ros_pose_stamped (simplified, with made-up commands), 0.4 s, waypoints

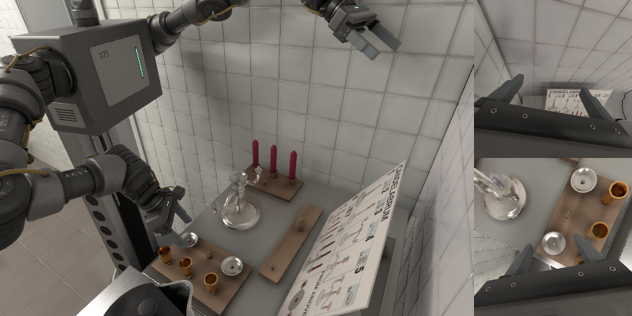R 415 -260 942, 42 16 -89, 35 -94 0, 80. L 845 4 1371, 75 -40 -53, -46 -89 2, 110. Camera 742 -690 1507, -29 79 -54, 95 31 -5
right_pose: {position: {x: 0.4155, y: -0.2596, z: 0.9416}, orientation: {x: -0.957, y: -0.172, z: -0.229, w: 0.042}}
right_gripper: {position: 0.0802}
left_pose: {position: {x: 0.8452, y: 0.0038, z: 1.3711}, orientation: {x: 0.851, y: -0.204, z: 0.469, w: 0.124}}
left_gripper: {position: 0.1100}

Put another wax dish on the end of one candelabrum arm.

right_pose: {position: {x: 0.4170, y: -0.2579, z: 0.9069}, orientation: {x: -0.957, y: -0.171, z: -0.229, w: 0.042}}
left_pose: {position: {x: 0.8452, y: 0.0037, z: 1.3712}, orientation: {x: 0.851, y: -0.204, z: 0.469, w: 0.124}}
